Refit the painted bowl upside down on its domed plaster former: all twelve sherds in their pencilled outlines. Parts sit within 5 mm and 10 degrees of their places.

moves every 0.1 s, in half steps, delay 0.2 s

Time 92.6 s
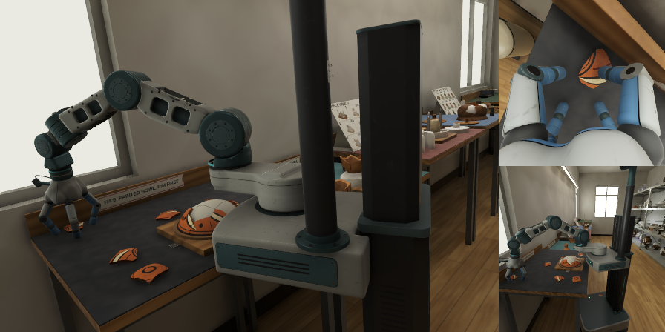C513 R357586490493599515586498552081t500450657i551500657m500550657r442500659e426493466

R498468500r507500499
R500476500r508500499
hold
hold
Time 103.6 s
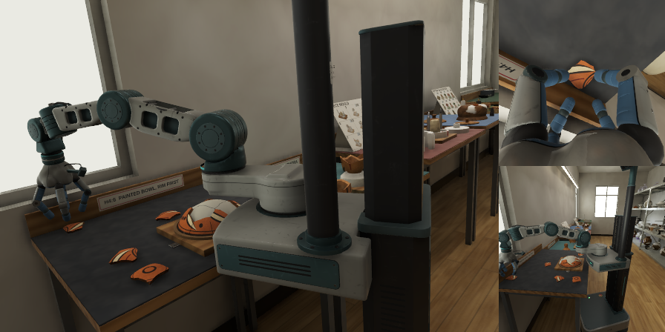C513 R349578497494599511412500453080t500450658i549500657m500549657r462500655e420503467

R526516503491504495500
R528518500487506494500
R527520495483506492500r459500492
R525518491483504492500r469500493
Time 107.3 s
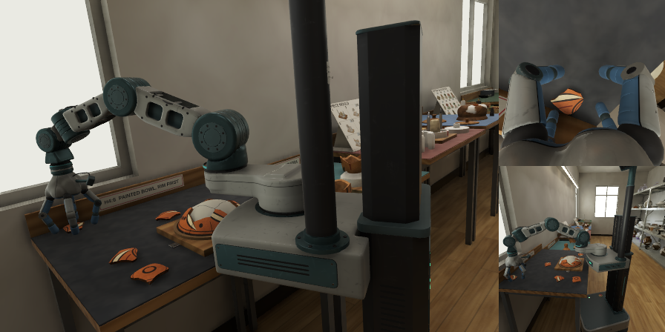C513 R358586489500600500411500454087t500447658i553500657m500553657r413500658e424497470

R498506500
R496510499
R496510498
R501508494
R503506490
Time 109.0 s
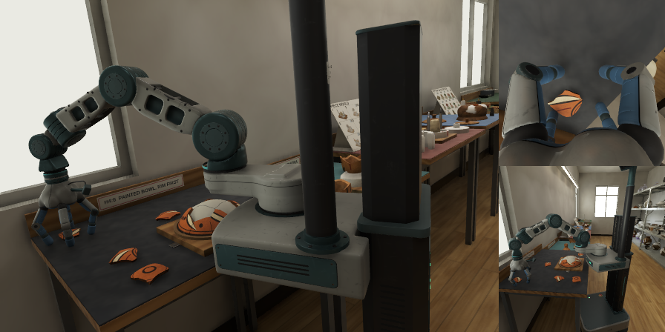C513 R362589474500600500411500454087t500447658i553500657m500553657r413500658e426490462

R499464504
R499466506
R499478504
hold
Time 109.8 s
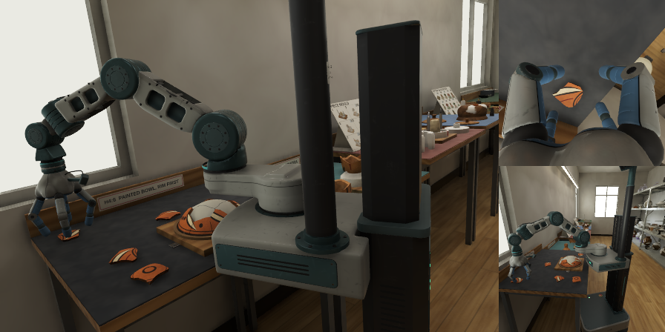C513 R362581474500600500411500454090t500446658i554500657m500554657r414500658e427487462

R493498507502502500500r511500500
R493498511r511500500
R492498513502502500500r511500500
R490498515502502502500r511500500
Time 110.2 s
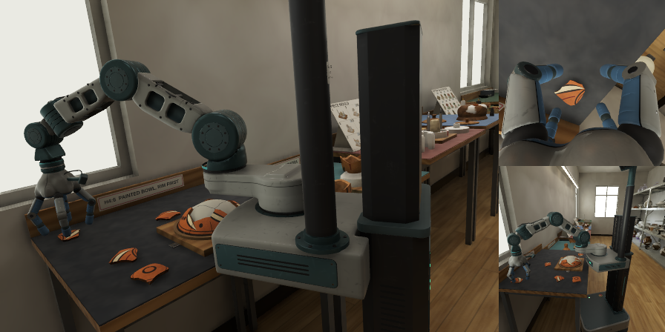C513 R361581475500600501411501455092t500444658i555500657m500555657r427500658e427488462

R490498515504502501500r511500500
R490498515504502501500r504500500
R490500513502502500500t500504500i495500500m500494500r503500500
R490498513502502500500t500499500i501500500m500501500r505500500
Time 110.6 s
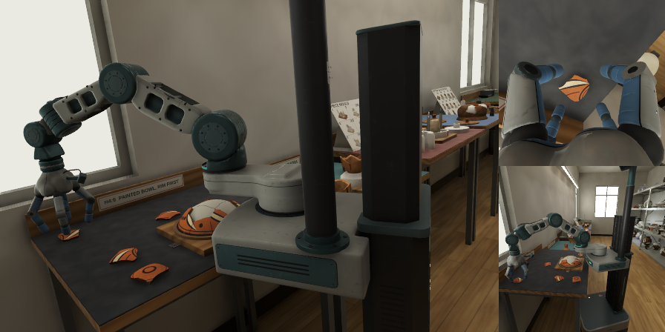C513 R359580479500600503410501456093t500444657i555500657m500555657r439500658e425490462

R490498513502502500500t500499500i501500500m500501500
R491500511502502500500t500498500
R493498511502504502500
R495498509
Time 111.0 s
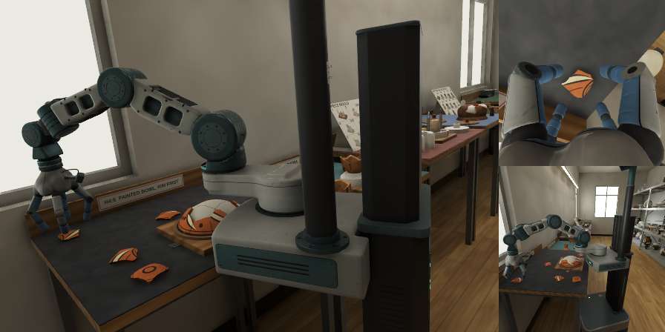C513 R356580482499600505409501458092t500444658i555500657m500555657r443500658e424493463

R497500506502500500500
hold
hold
R500498500
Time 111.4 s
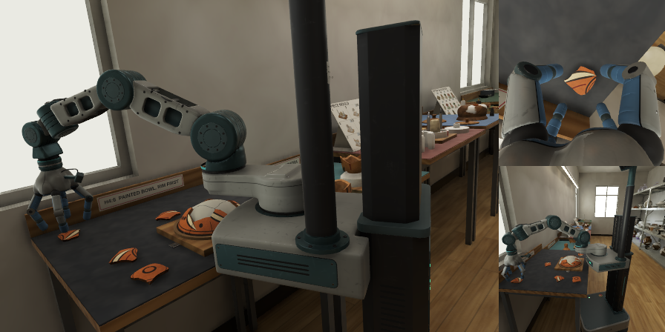C513 R356580483499600506409501458093t500444658i556500657m500556657r443500658e423493463

hold
R500502500t500505500i495500500m500495500r505500500
R500512500
R500524502500502500500t500505500i495500500r505500500
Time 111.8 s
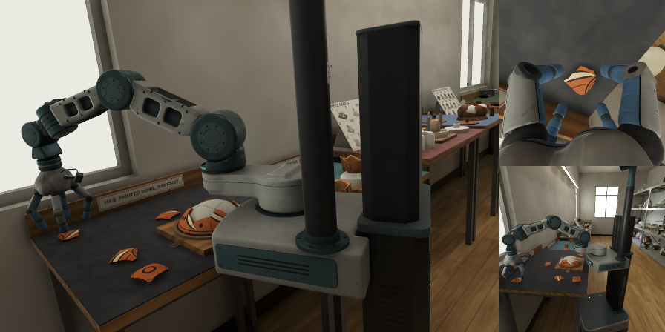C513 R356580483499600506409501458089t500446658i554500657m500554657r445500658e423493463

R500532502t500505500i495500500m500495500r505500500
R500534500t500505500i495500500m500495500r505500500
R500526500t500505500i495500500m500495500r506500500
R500516500t500505500i495500500m500495500r506500500
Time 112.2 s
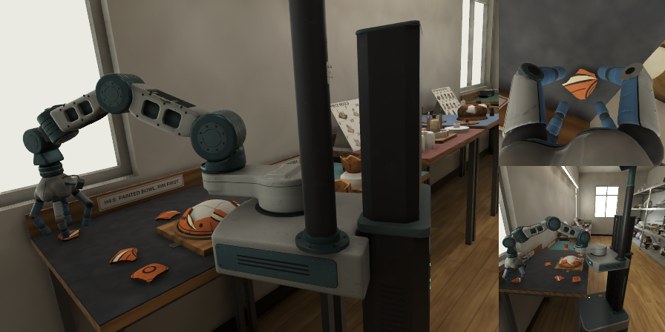C513 R356587483499600506409502459077t500452658i548500657m500548657r451500658e422496463

Rt500505500i495500500m500495500r506500500
Rt500505500i495500500m500495500r506500499
Rt500505500i495500500m500495500r506500499
Rt500505500i495500500m500495500r506500500
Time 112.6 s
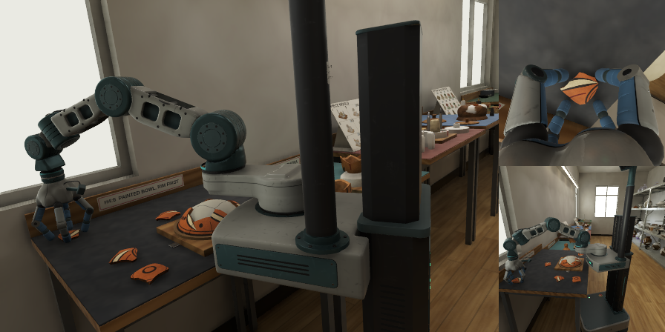C513 R356588483499600506409502459067t500458658i544500657m500544657r456500658e422497463

Rt500505500i495500500m500495500r505500500
Rt500505500i495500500m500495500r505500500
Rt500505500i495500500m500495500r505500500
Rt500505500i495500500m500495500r505500500
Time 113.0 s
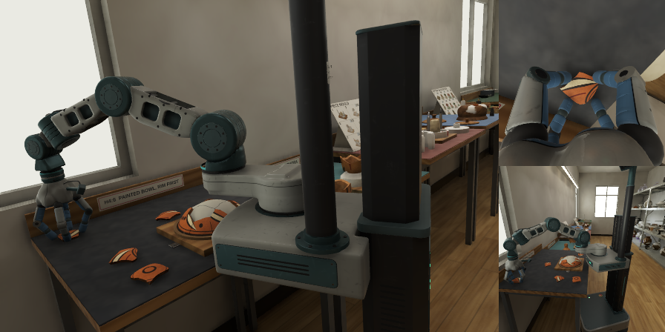C513 R356588483499600506409501459054t500464658i538500657m500537657r463500657e422497463

Rt500505500i495500500m500495500r505500500
Rt500499500i495500500m500495500r505500500
R500502500t500499500i495500500m500495500r505500500
Ri494500500m500500501r506500500
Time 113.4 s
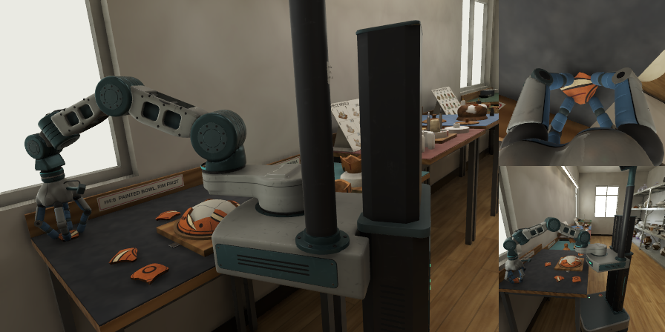C513 R356588483499600506409501459046t500468658i534500658m500533657r467500658e422497463

Ri494500500m500501500r506500500
Ri494500500r501500500
Rt500506498i491500496m500491497r510500496
Rt500512496i482500492m500482493r518500492
Rt500516494i475500488m500476490r526500488
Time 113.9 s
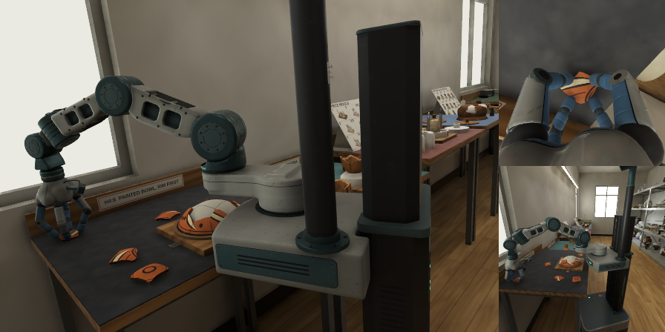C513 R356588483499600506409501459045t500467657i531500659m500531657r468500659e422497463

Rt500511495
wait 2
R500500500
R500494500
R500478500
R502460500
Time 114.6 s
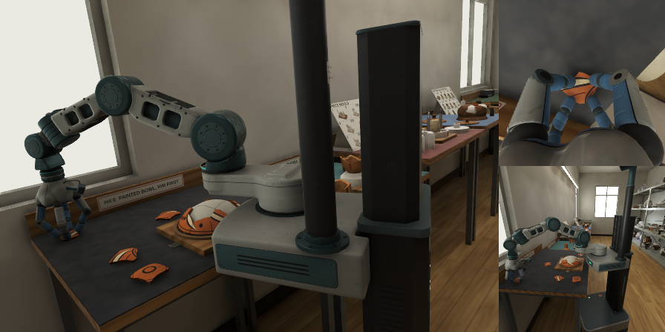C513 R356588483499600506409501459037t500472656i531500658m500528657r468500658e422496463

R502456500
R500464500
R498478500
hold
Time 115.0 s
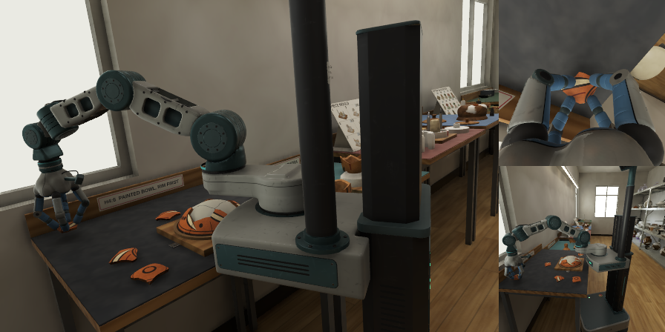C513 R356579483499600506409501459037t500472656i531500658m500528657r468500658e423493463

hold
hold
R518496500498490498500
R540492501495478493500
R570486505491462491500
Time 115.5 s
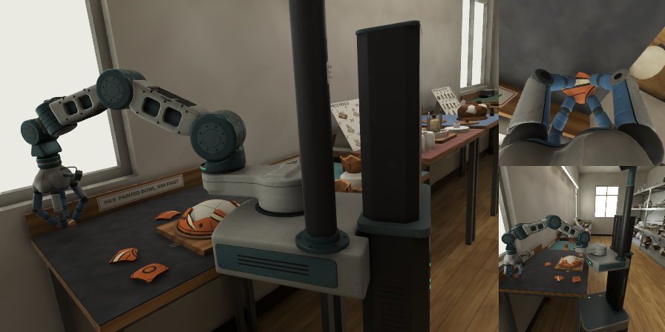C513 R356578483499600506409502458037t500472656i531500658m500528657r468500658e424492463

R592482504488448486500e556452533
R610478504484440486500
R618476507480436485500
R618476505477434487500
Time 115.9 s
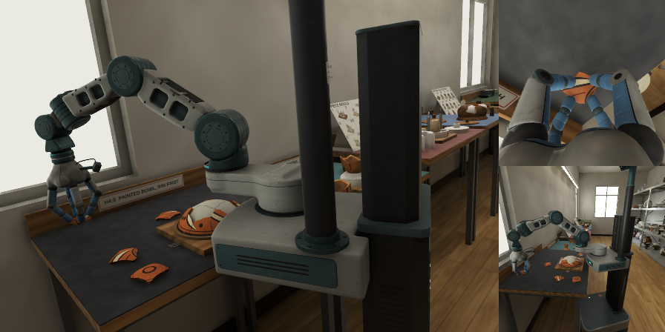C513 R372575483506600500427504432037t500472656i531500658m500528657r468500658e436482469

R619476503475434487500
R621478503473434489500
R620478505473434491500
R620476505470436494500
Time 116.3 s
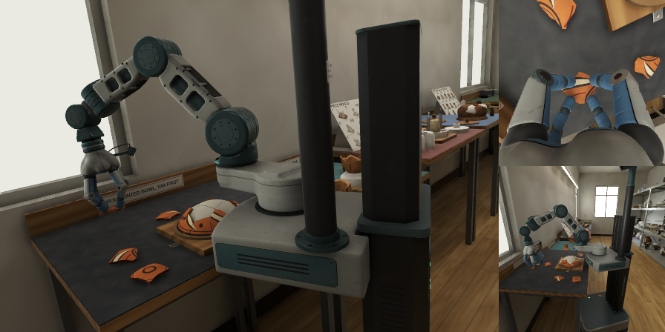C513 R398570484518598489468496405037t500472656i531500658m500528657r468500658e451473475

R620476505468438496500
R618478505466438496500
R617480503466438498500
R609486502468446498500
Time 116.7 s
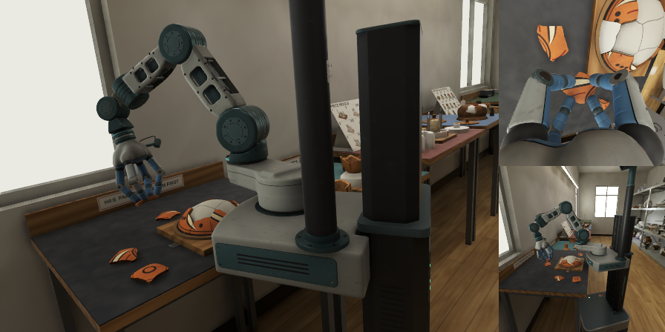C513 R428565485530593479519472406037t500472656i531500658m500528657r468500658e467467481

R597496498472456498500
R571516493480470499500
R548530490488484500500
R527530491
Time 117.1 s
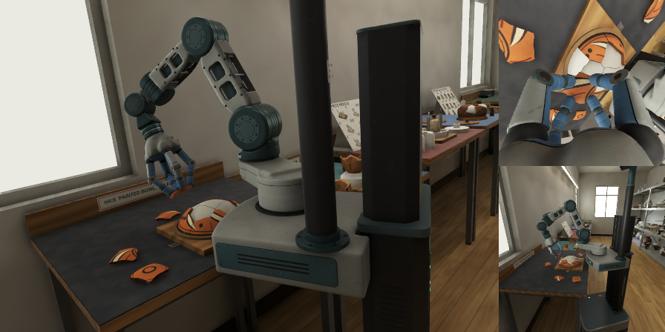C513 R448564485538588472548455424037t500472656i531500658m500528657r468500658e478465484

R515522494
R506512497500500498500
hold
hold
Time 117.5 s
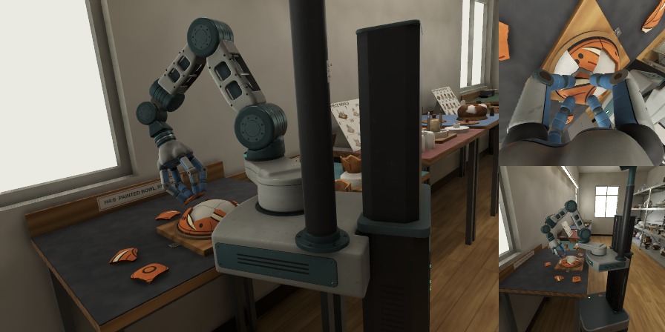C513 R452569483539587471550453427037t500472656i531500658m500528657r468500658e478466484

hold
R500504498
R502508496
R505512495
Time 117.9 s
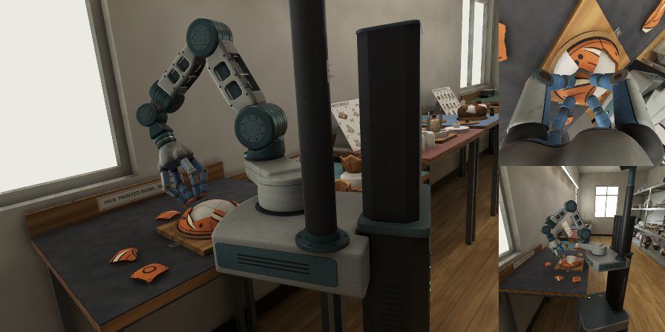C513 R452570483539587471550453427037t500472656i531500658m500528657r468500658e478466484

R507514495498498500500
R506514497
R504508499500500500500
R502504498
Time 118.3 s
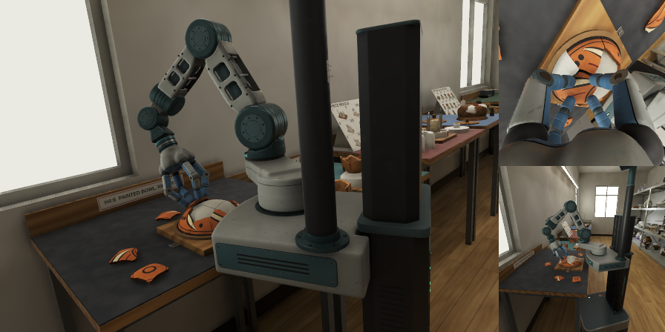C513 R453573482540587470550452428037t500472656i531500658m500528657r468500658e477467485

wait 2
R500500500i476500489
R498498500t500502498i486500493m500490495r514500493
Rt500486501i507500498m500511500r493500498
R498496502t500475502i522500499m500525501r478500499
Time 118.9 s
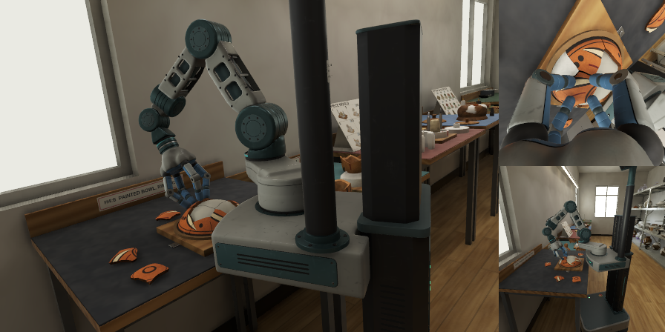C513 R454573482540587471550453427037t500472656i531500658m500528657r468500658e477467485

R496488503t500475502i525500500m500529501r475500500
R489480507i520500501m500521501r480500501
R479470509502504500500i509500500m500509500r491500500
R465464510506512499500i502500500r498500500
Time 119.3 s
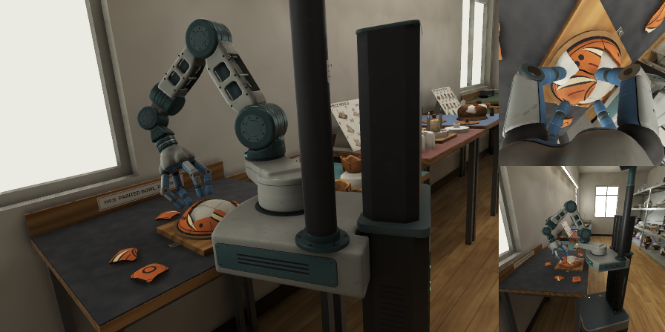C513 R452570483539587471550453427087t500447657i553500657m500552657r447500657e478467484

R443474501514528498500
R421492490523544497500
R406508482529558496500
R398516479533566496500
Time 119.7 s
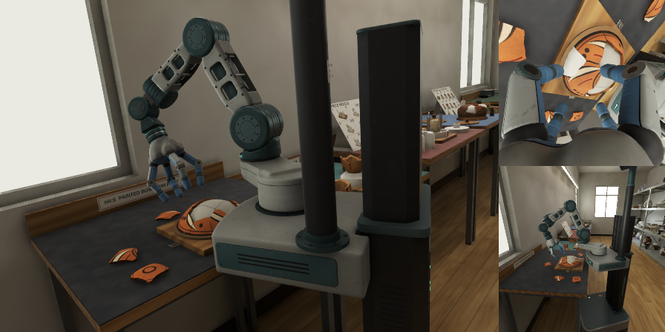C513 R438566482534590473529463412090t500445657i555500657m500555657r445500657e473466482

R394520477532572498500
R394520477530574500500
R394520477528574500500
R394520477526576501500
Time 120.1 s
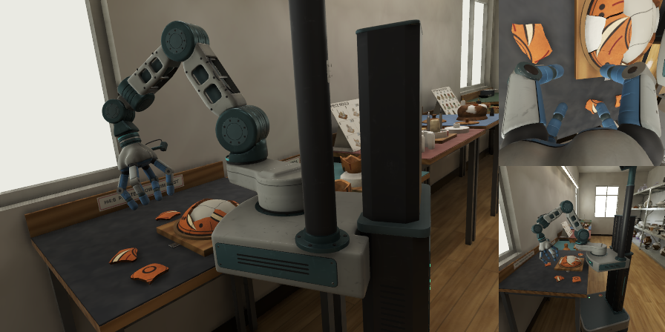C513 R418569478524595479484483403090t500445657i555500657m500555657r445500657e460468477

R392520474524576503500
R394520477522576505500
R394520477519578506500
R394520477517578508500
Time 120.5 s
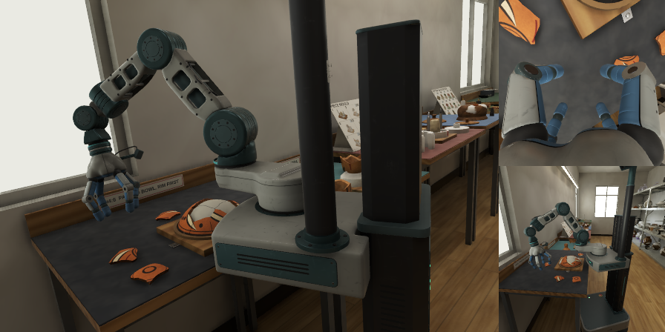C513 R394574473513598486433498426090t500445657i555500657m500555657r445500657e446473470

R398520477515574510500
R406518480511568509500
R429514485507554509500
R453510490505534507500
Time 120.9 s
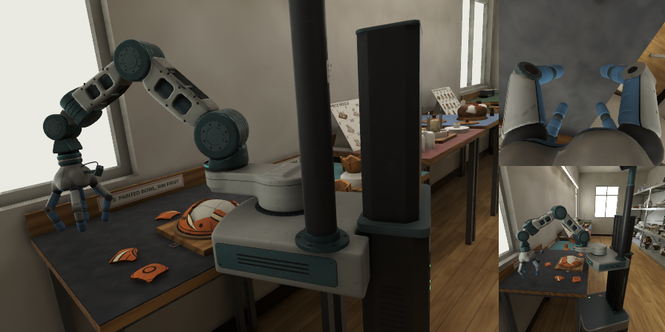C513 R372578468502600492404499472090t500445657i555500657m500555657r445500657e434479462

R478504497503516504500
hold
hold
R500500500
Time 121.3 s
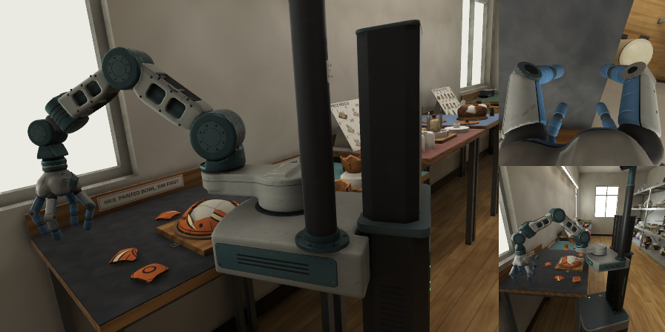C513 R365579467498600495401497488090t500445657i555500657m500555657r445500657e430482460

B499500500
B493500500
B481500500
B467500500
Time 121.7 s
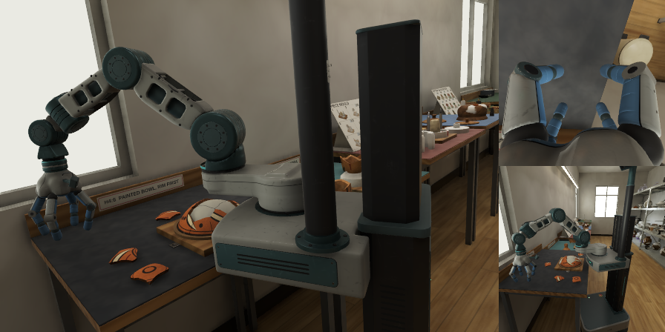C513 R366580466498600495401497488090t500445657i555500657m500555657r445500657e432482459

B455500500
B447500500
B443500500
B441500500
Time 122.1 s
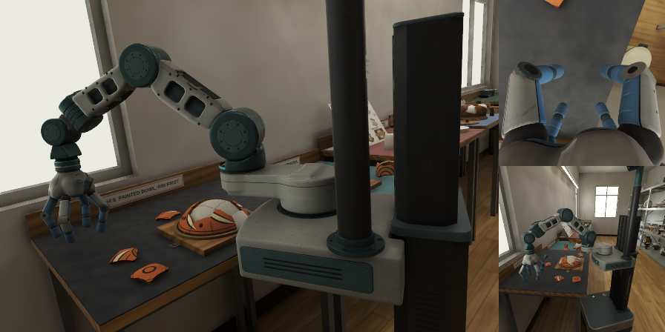C513 R383580457498600495401497487090t500445657i555500657m500555657r445500657e448482451

B443500499
B449500499
B459500500
B470500500
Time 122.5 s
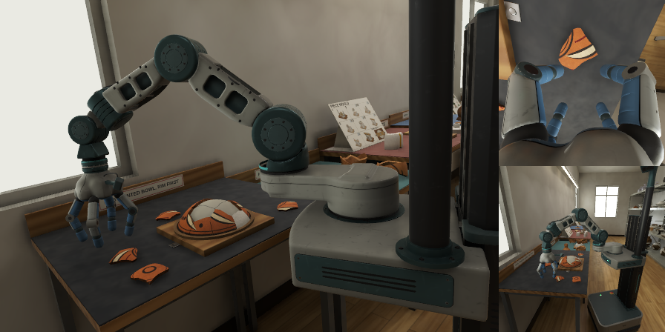C513 R406579446497600495401497488090t500445657i555500657m500555657r445500657e471482439

B483500500
hold
hold
hold
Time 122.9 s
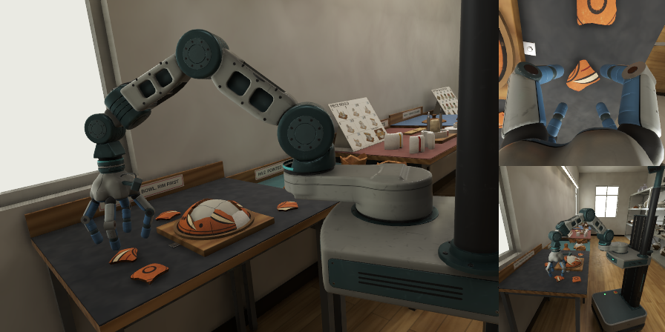C513 R413579442497600495401497488090t500445657i555500657m500555657r445500657e478482435

hold
R506500497
R511500493
R511500495
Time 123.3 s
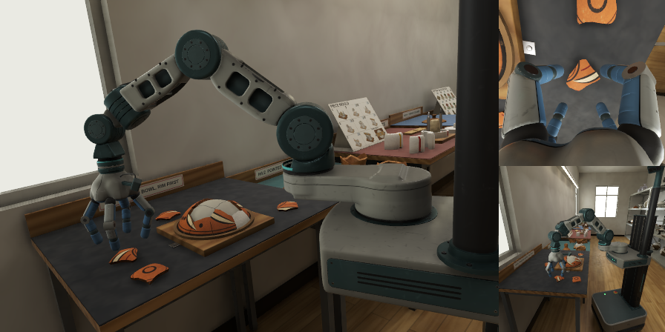C513 R414580442497600495401497488090t500445657i555500657m500555657r445500657e478481435

hold
hold
hold
R500510500t500505500i495500500m500495500r505500500
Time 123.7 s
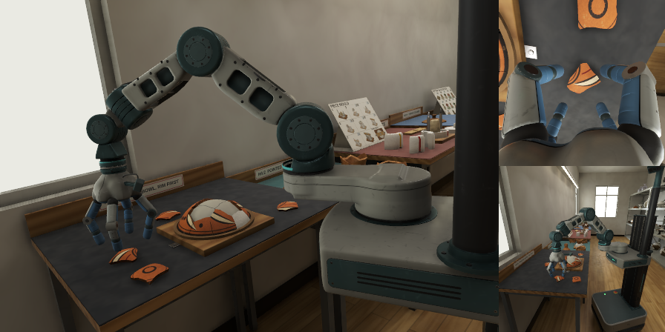C513 R415580442497600495401497488090t500445657i555500657m500555657r445500657e479480435

R500524500500502500500
R498534500t500505500i495500500m500495500r505500500
R498532500t500505500i495500500m500495500r505500500
R500524500t500505500i495500500m500495500r505500500
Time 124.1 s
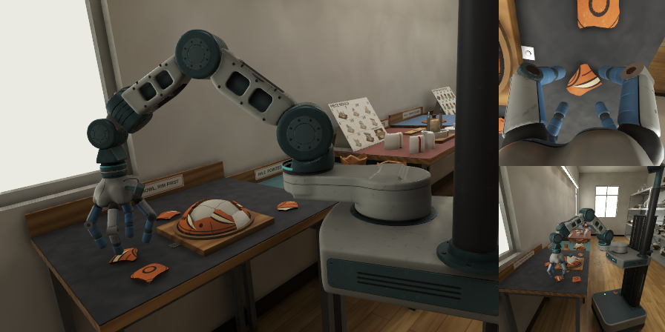C513 R415584441498600495401497488082t500450657i551500657m500550657r449500658e478482435

R500516500t500505500i495500500m500495500r505500500
Rt500505500i495500500m500495500r505500500
R500502500t500505500i495500500m500495500r505500500
Rt500505500i495500500m500495500r505500500
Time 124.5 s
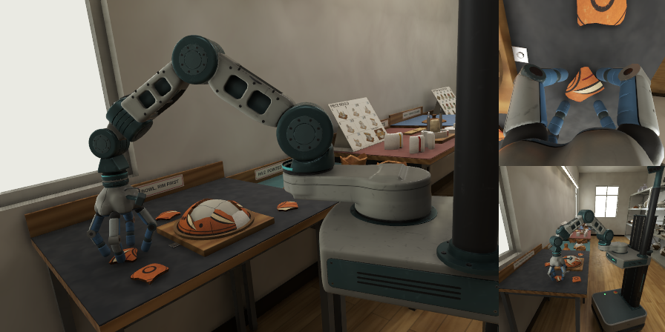C513 R415588441497600495401497488071t500456657i546500657m500545658r454500658e476484436

Rt500505500i495500500m500495500r505500500
Rt500505500i495500500m500495500r505500500
Rt500505500i495500500m500495500r505500500
Rt500505500i495500500m500495500r505500500
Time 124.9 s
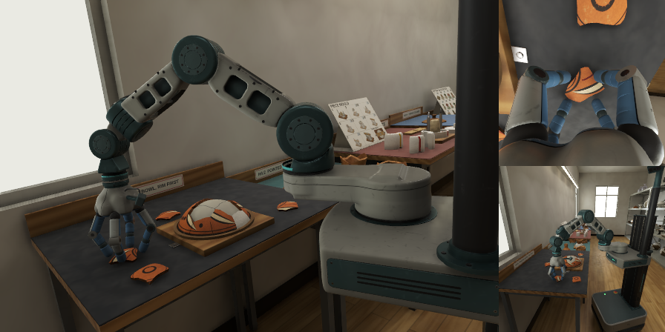C513 R415588441497600495401497488057t500463657i539500657m500539657r460500658e476484436

Rt500504500i495500500m500495500r505500500
Rt500505500i495500500m500495500r505500500
Rt500504500i495500500m500495500r505500500
Rt500504500i495500500m500495500r505500500
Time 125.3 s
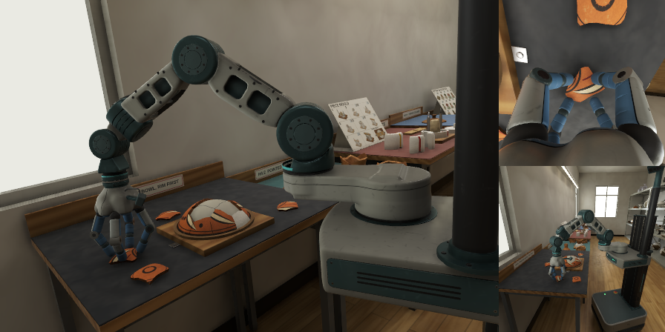C513 R415588441497600495401497488046t500468657i534500658m500533657r465500658e476484436

Rt500505500i499500500m500495500r501500500
Rt500499500i500500499m500495500
Rm500495500
Rt500503499i494500498m500496498r506500498
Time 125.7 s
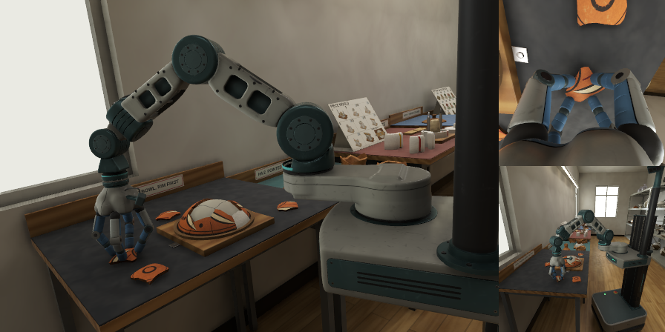C513 R415588441497600495401497488039t500470658i534500658m500528658r466500658e476484436

Rt500508498i490500497m500493497r510500497
Ri489500497
Rt500506498i488500496m500493497r512500496
Rt500504499i487500496m500494498r513500496
Rt500505498i485500495m500493497r515500495
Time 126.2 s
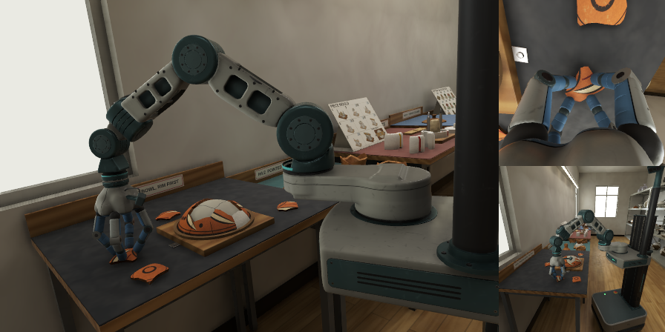C513 R415588441497600495401497488031t500475656i534500658m500524656r466500658e476484436

Rt500506498i484500495m500491497r516500495
Ri483500494m500490496r517500494
R500498500t500507497i482500493m500489495r519500493
R500492500t500508496i480500492m500488494r520500492
R500474500t500509496i479500492m500487494r521500492
R500460500t500510496i478500491m500485493r522500491
R500456500i477500490m500484492r523500490
R500464500t500511495i475500490m500483492r525500489
